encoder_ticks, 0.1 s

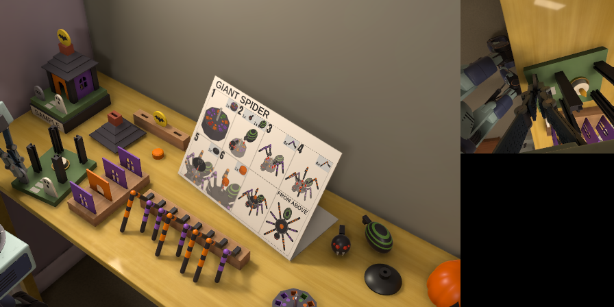R joints -59 26 -13 126 -13 42 142, 301 190 65, 4 -33 -94, 100 9 1, 4. Torso joints 337. Base. Camera -306 -869 1131, 61 40 -68, 55 -84 0
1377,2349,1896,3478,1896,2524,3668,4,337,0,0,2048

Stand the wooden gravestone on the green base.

1377,2359,1896,3480,1896,2513,3670,0,337,0,0,2048
